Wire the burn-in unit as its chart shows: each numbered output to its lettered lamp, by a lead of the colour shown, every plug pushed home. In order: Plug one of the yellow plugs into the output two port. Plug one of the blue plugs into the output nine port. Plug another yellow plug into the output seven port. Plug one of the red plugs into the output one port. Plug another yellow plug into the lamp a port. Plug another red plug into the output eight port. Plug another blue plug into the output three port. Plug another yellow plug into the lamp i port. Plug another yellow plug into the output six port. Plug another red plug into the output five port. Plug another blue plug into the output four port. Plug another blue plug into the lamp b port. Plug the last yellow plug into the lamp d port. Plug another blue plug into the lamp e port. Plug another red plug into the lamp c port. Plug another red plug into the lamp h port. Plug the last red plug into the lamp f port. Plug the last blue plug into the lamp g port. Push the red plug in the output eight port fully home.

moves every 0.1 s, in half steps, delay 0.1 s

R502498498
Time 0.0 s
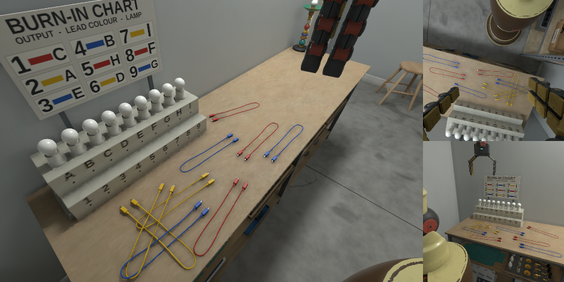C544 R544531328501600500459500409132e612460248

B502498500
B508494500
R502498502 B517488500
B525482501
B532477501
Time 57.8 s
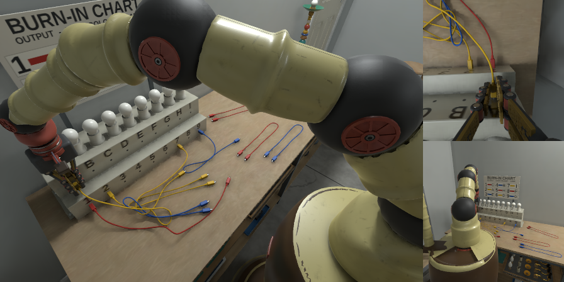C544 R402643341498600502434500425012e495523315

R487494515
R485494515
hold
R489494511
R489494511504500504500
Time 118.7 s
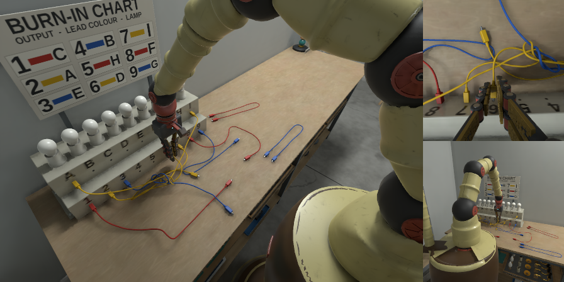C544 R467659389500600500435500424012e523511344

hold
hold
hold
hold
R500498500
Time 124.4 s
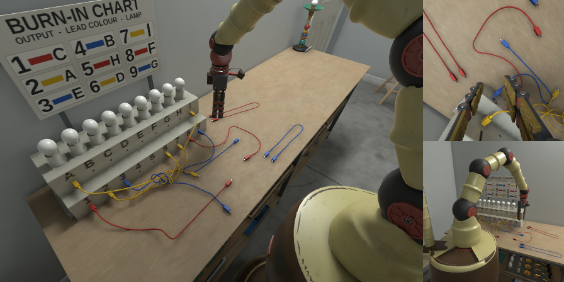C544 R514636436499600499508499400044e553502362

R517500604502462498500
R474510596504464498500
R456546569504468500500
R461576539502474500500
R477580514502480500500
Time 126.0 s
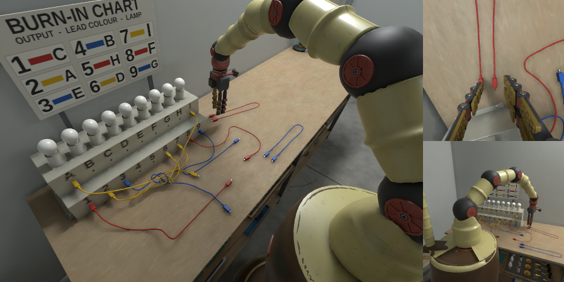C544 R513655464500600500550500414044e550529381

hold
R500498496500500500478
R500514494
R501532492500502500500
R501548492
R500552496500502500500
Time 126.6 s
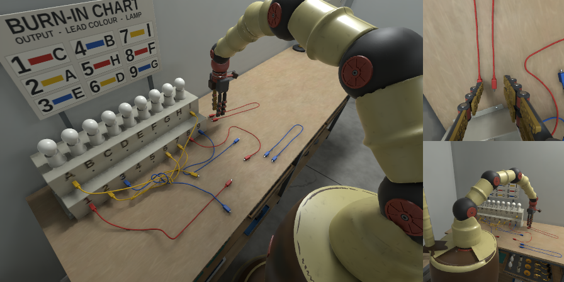C544 R513658463500600500550500413044e549531381

R502544496
R502530498502502502500
R500512498
hold
hold
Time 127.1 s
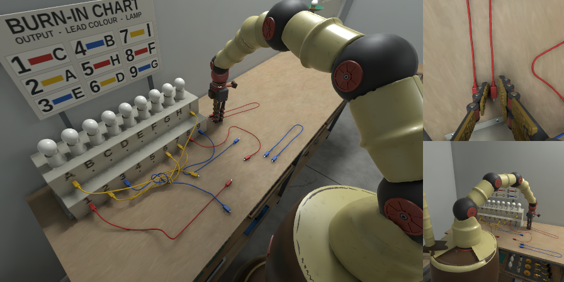C544 R513669463500600500548500412022e548537383

R502498496500500500478
hold
hold
hold
R500496500
hold
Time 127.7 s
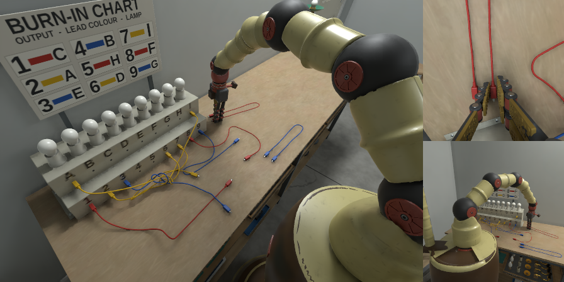C544 R513669462500600500548500412013e548537383

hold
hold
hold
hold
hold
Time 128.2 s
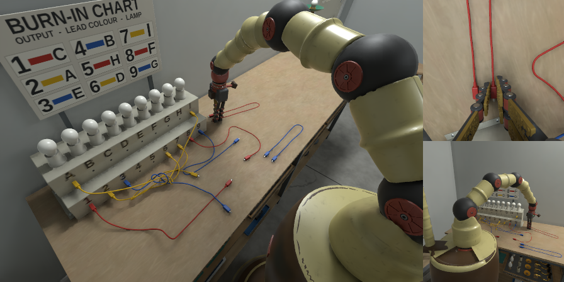C544 R513669463500600500548500413012e548537384

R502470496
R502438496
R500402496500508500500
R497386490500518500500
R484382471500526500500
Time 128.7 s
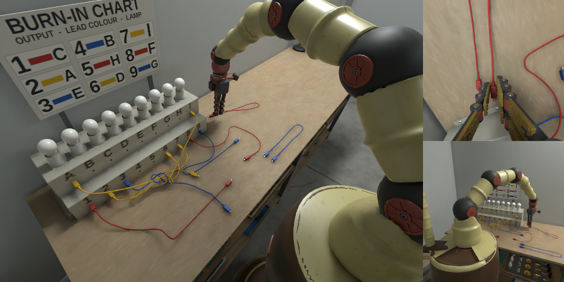C544 R513655462499600500545501411013e549529381

R469394443498530500500
R451428414496534500500
R437462394496536500500
R431488386498538500500
R431494384498540500500
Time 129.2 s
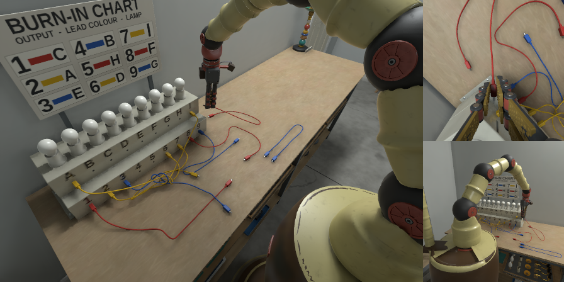C544 R502636443499600501517501401012e547510367

R431496384498542500500
R431496384498542502500
R431496384498542502500
R431496384498542502500
R431496384498540502500
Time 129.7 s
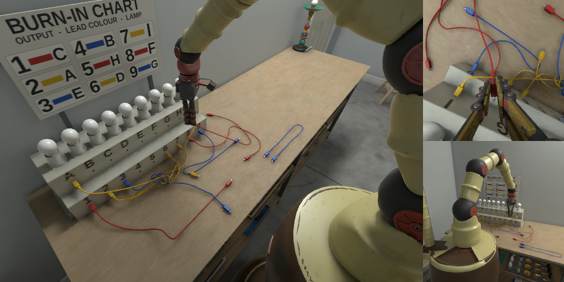C544 R483636414500600501478501402012e539501351

R433500384498540502500
R431500384498538502500
R431508388498536502500
R436536402498534502500
R444568423498530502500
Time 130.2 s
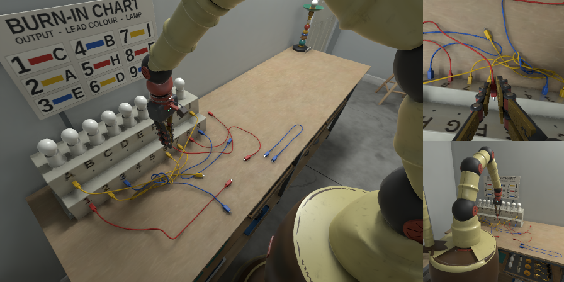C544 R465638384500600501446501416012e530498336

R459594458498522502500
R475600490498514502500
R490584505500508502500
R496558506
R500526502
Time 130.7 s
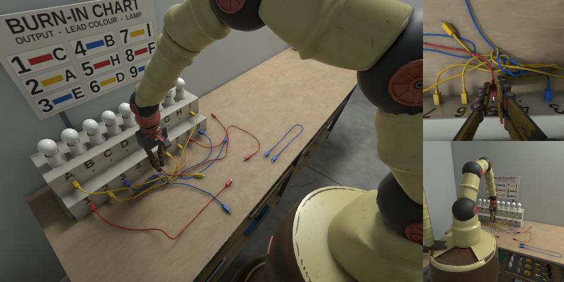C544 R457660377500600501434501425012e517512337

R502506500
hold
hold
hold
hold
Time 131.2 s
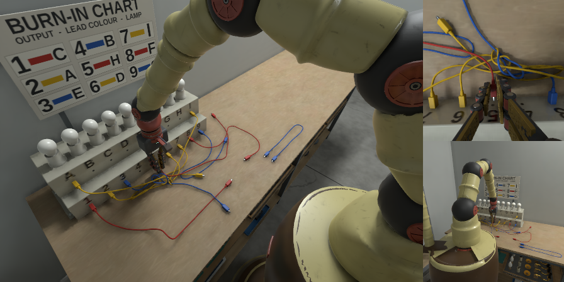C544 R457663377499600501434500425012e516514338

R502498502
hold
hold
hold
R500496502
R498496506498498500500
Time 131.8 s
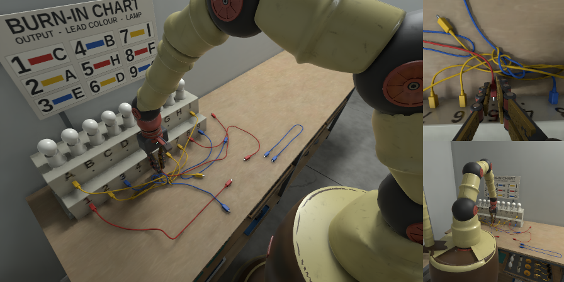C544 R456663378500600501434500425012e516514338

R495496508
R495498508498498498500
R495498508
R495496508
R493494507
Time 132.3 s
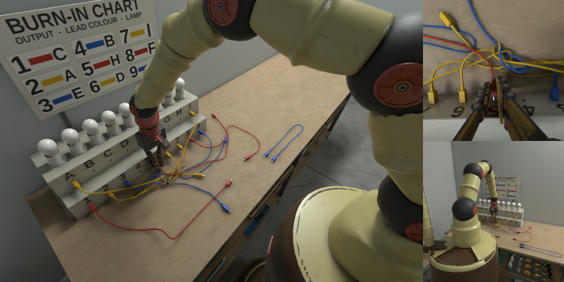C544 R455663380501600500435500424012e515516339

R493494507
R487490511502500504500
R485490513
R483490515504500504500
R478490518
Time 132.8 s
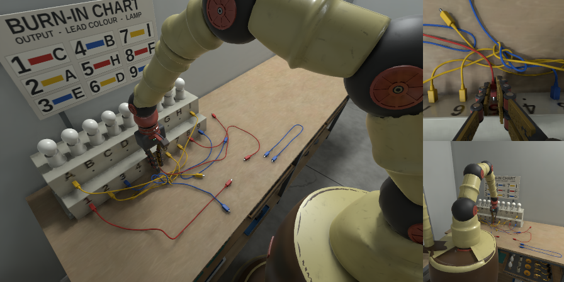C544 R455663380502600498435500424012e514518340

R478490518
R500498500500500500500
hold
hold
hold
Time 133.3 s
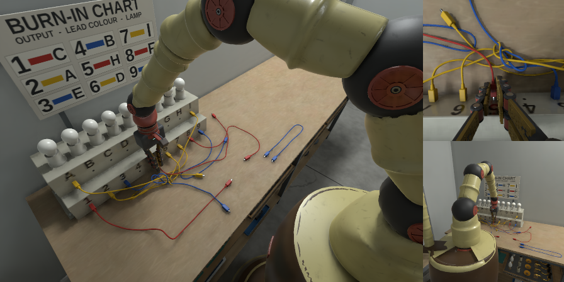C544 R454663380503600498435501424012e514518340

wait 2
R500500502
R502500502498500500500
R504500498
R508502495
R513502491
R515500489
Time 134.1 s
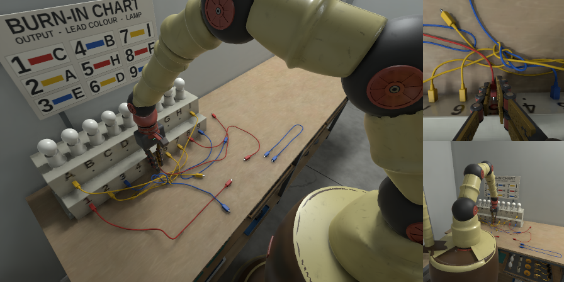C544 R455663380503600498435500424012e514518340

R511498493
hold
hold
hold
hold
hold
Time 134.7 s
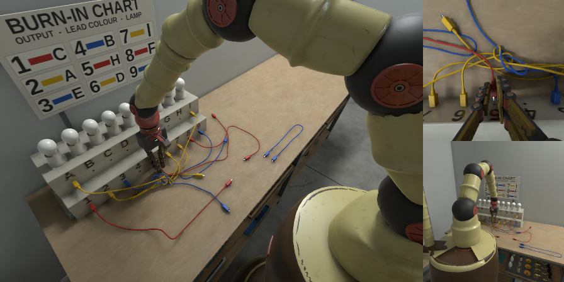C544 R457663379503600497435500424012e515517340

hold
R502496498
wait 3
R500498500
R496500502502500502500
R494500503
R496498504
R498496504
R498496504
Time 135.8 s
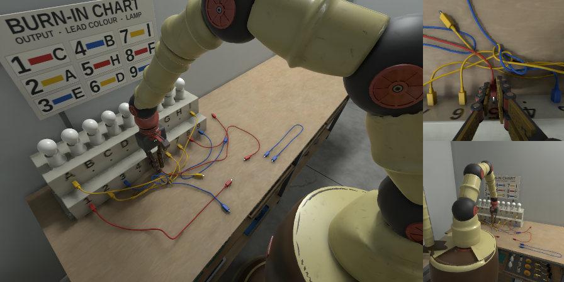C544 R455664380503600498435500424012e514517340

R496496504
R496498502
R494496503
R494494505
R494490505
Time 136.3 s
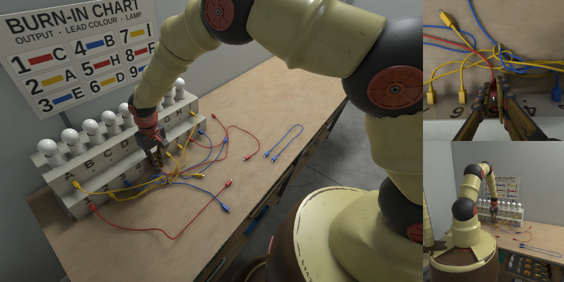C544 R455664380503600498435500424012e514518340

R494488505
R492486505
R491486507
R504500498500500500500
R504500496
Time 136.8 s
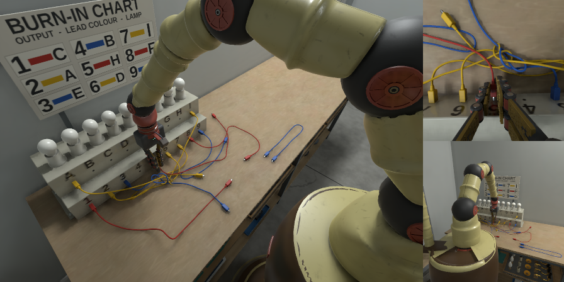C544 R454663380504600497435500424012e514518341

hold
hold
hold
hold
hold
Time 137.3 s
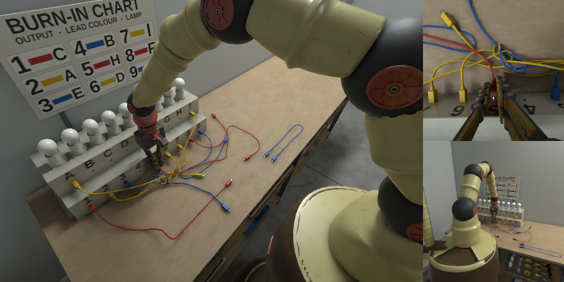C544 R455663380504600497435500424012e514518340

R502498498
R502496500
R502494500
R500494502
R498492502
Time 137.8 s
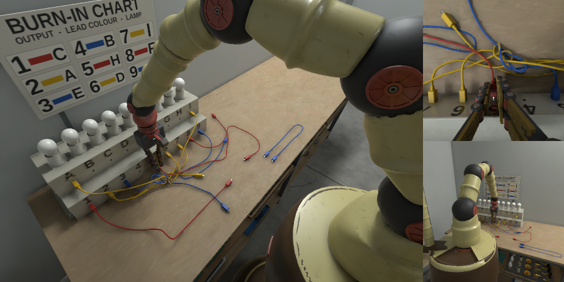C544 R455663380504600497435500424012e514518341

R498492504
R498490504
R496488504
R496486506
R496484506
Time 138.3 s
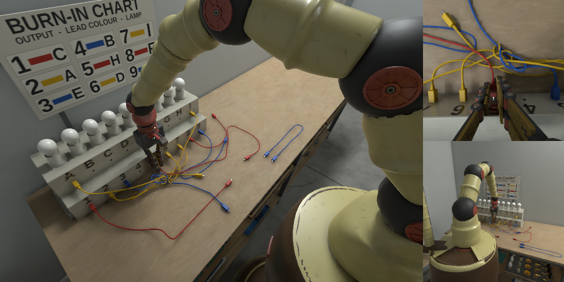C544 R455663380505600496435500424012e514518341

R494482505
R493482507
R491480507
R491478509
hold
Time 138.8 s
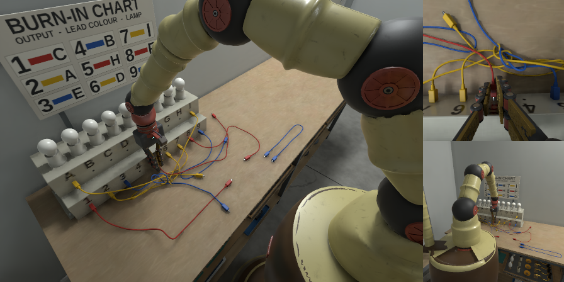C544 R455663380506600495435500424012e514519341

hold
R502496500500500500500
hold
hold
R502496500
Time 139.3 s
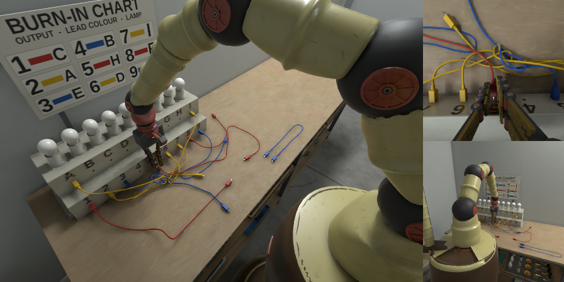C544 R455663380506600495435500424012e513519341

hold
R502496500500500500506
hold
R498492502502500502500
R493482507504500504500
R489478509503500506500
R489478511
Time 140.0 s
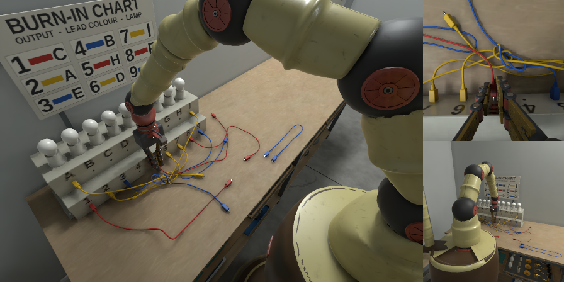C544 R455662380506600495435500424012e514519341

R489482509504502504500
hold
hold
hold
hold
R493488507504500504490
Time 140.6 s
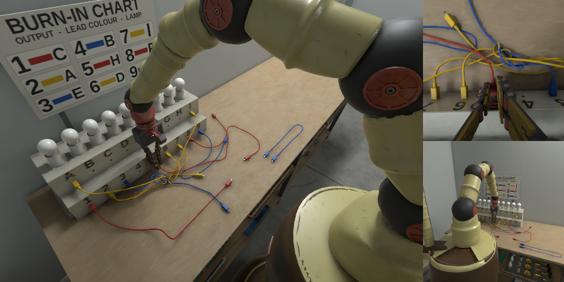C544 R454661381505600496435500424012e514518341

R493490507
R491492507
R491494509
R489492511
R487492511
R487492513
R502498500500500500500
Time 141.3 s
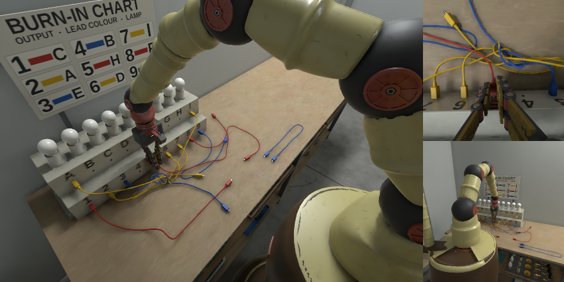C544 R454661381505600496435500424012e513519341

R502496500500500500500
hold
hold
hold
hold
R502496500502500502500
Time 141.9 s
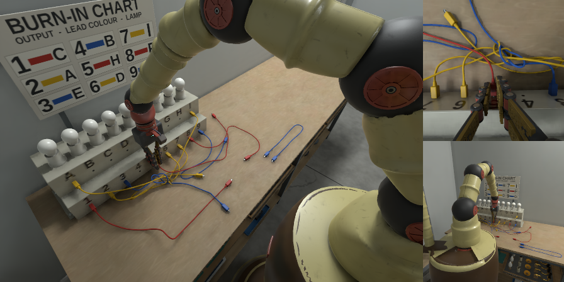C544 R454661381505600496435500424012e514518341

R506498497
R511500493500500502512
R513500493500500500500
hold
hold
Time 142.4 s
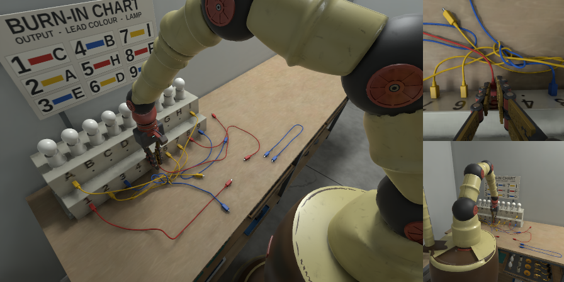C544 R454661381503600498435500424012e515517340

hold
R504498496
hold
hold
hold
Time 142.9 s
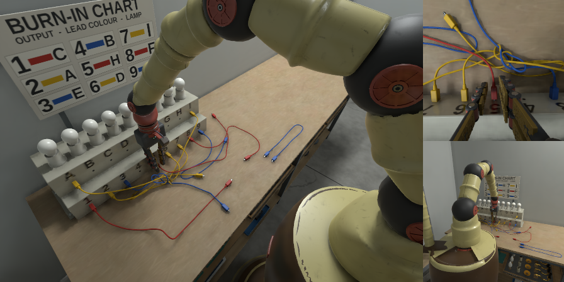C544 R455662380504600497435500424024e515517340

R504500498500502502500
R506504497502504502476
R506504497
hold
hold
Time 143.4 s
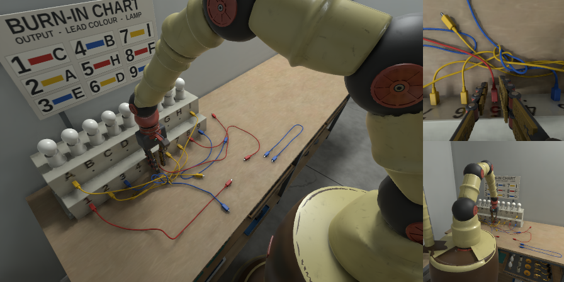C544 R456663380503600498434500425024e515517340

hold
hold
hold
hold
hold
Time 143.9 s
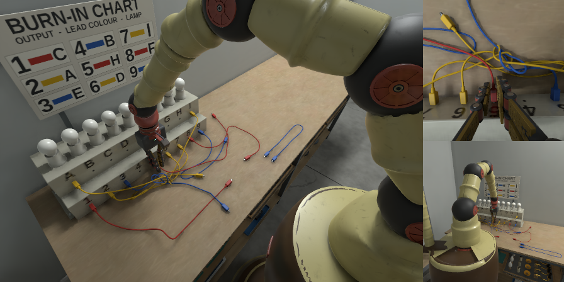C544 R455663380503600498434500425012e515517340

hold
hold
hold
R502496502
R498496504502500502500
R495496508
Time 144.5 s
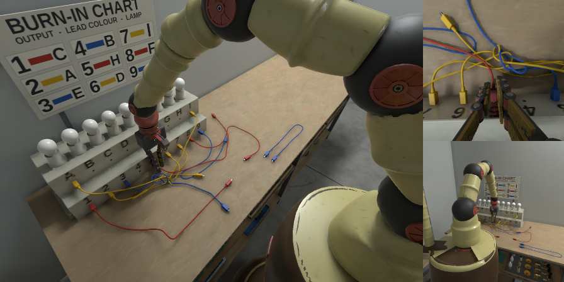C544 R455663380503600498434500425012e515517340

R491494509
R489494513502502502500
R487494515504502504500
R489494515
hold
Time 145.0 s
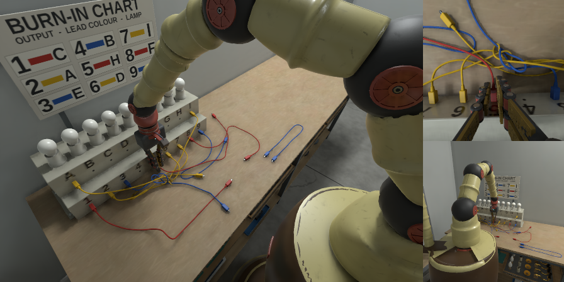C544 R455663380502600498434500425012e514518340

R489492513
hold
hold
R504498500502500502500
R515502491
R517502487500500500500
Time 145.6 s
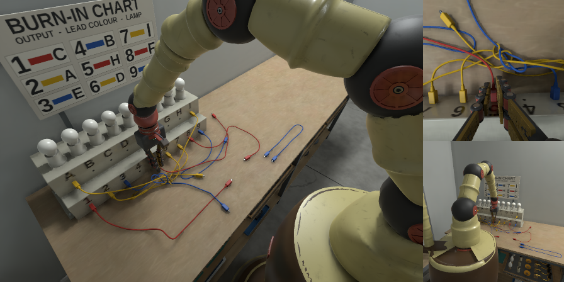C544 R455663380502600498434500425012e514518340

hold
hold
hold
hold
R508500495
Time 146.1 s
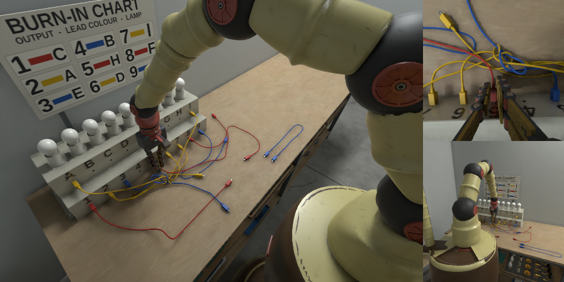C544 R456663379502600499434500425012e515516340

R502500500
R495500508
R493500509
R493500509
R491500509
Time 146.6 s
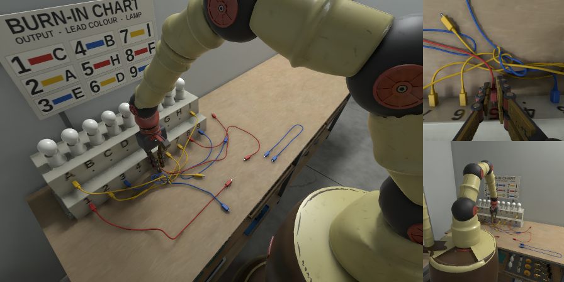C544 R456663379503600498434500424012e515517340

hold
hold
hold
R495494508
R495492508
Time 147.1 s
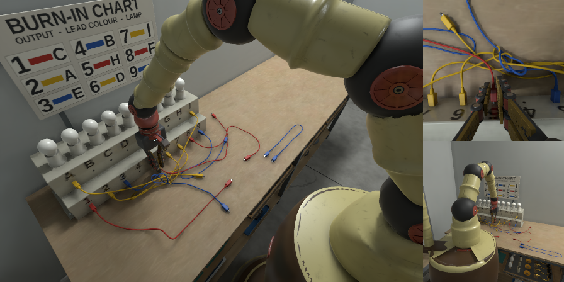C544 R456663379503600497434500425012e514518340

R493492509
R491490511
R489490513
R487490515
R485490517
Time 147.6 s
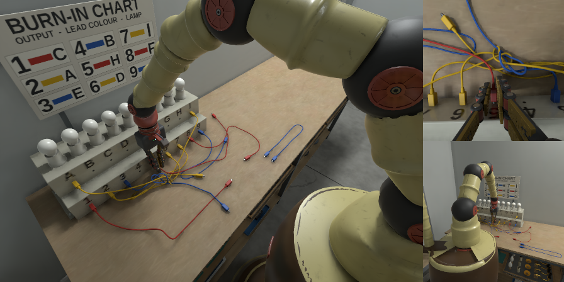C544 R456663379504600496434500425012e514518341

R483490517
hold
R485490517
hold
hold
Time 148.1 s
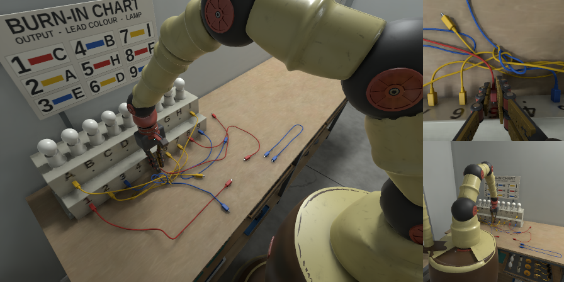C544 R455663379505600496434500425012e513519341

R493496507
R502500502505502506512
R504502500504500504500
R504500500
hold
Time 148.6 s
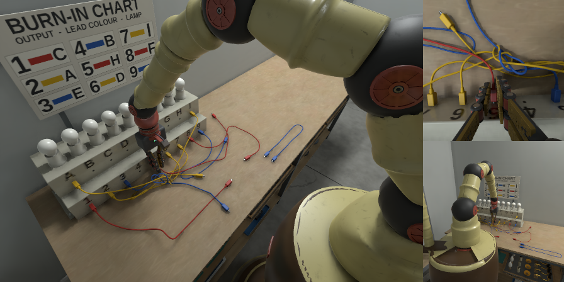C544 R455664379503600498434500425012e514518340

hold
hold
hold
hold
hold
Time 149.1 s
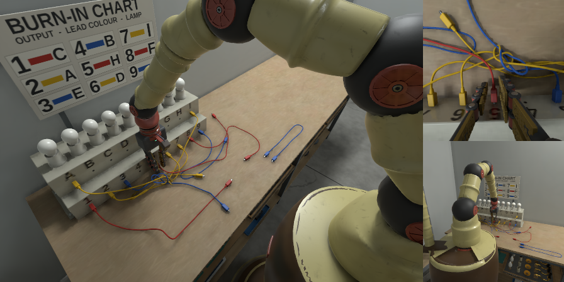C544 R456664380503600498434500425024e515517340

hold
R496492502502502504500
R494488503505502506476
R496488504
hold
hold
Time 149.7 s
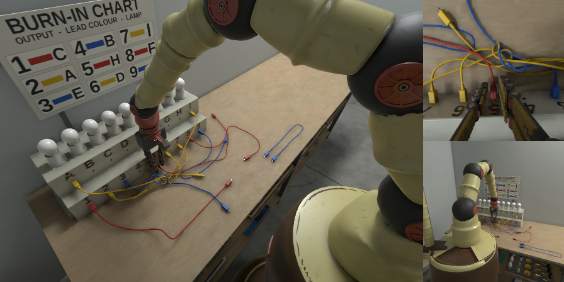C544 R455663380500600500434500425024e515516339

hold
hold
R502496498
hold
hold
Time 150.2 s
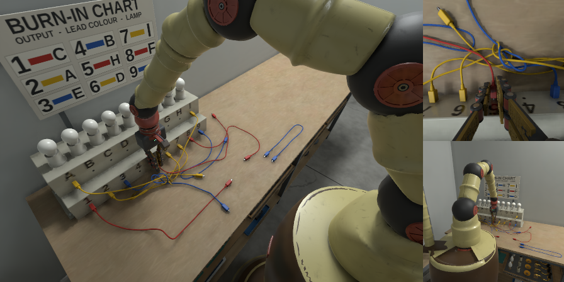C544 R454663380500600500434500425012e515516339

hold
hold
hold
R500496500
R498494502500500502500
R494494505502500502500
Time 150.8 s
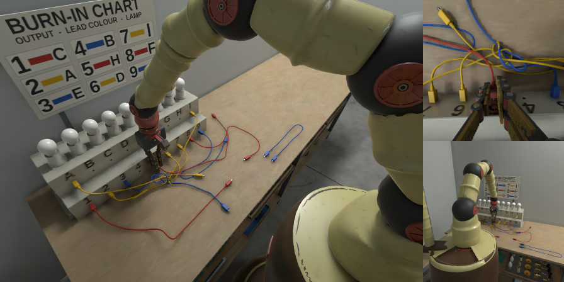C544 R454663380500600500434500425012e515516339

R491494509
R487492511504500504500
R485492513
R485492515
hold
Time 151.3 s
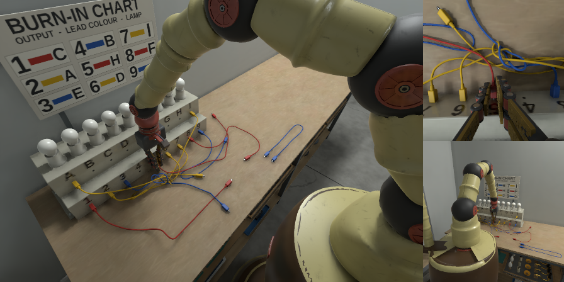C544 R454663380500600500434500425012e515517340

R485492513
hold
hold
R498496502502500502500
R504498496500500502500
R506500495
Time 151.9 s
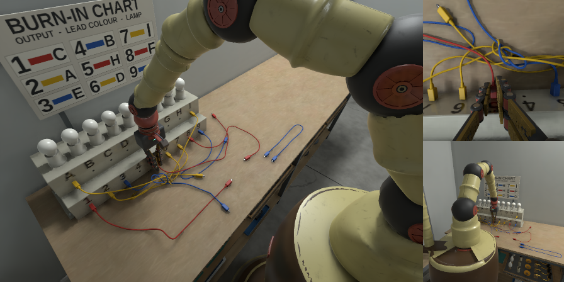C544 R454663381500600501434500425012e515517340

R506498495500500500500
hold
hold
R502496498500500500500
hold
hold
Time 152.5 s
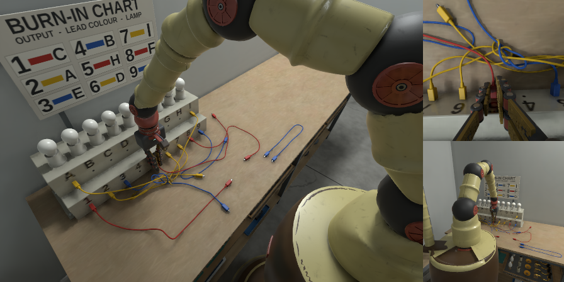C544 R454663381499600501434500425012e515516339

hold
R502496498
hold
hold
hold
R502496498500500500513
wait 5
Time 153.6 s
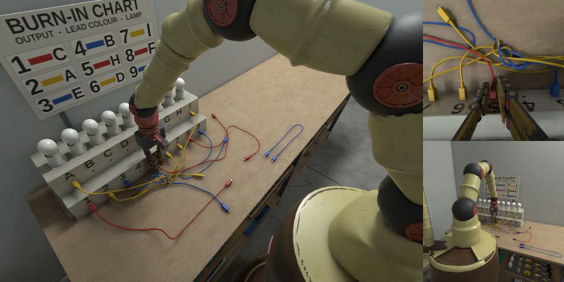C544 R454663381499600501434500425021e515516339

hold
R504490496
R509478493
R519460494
R526448500500500500519
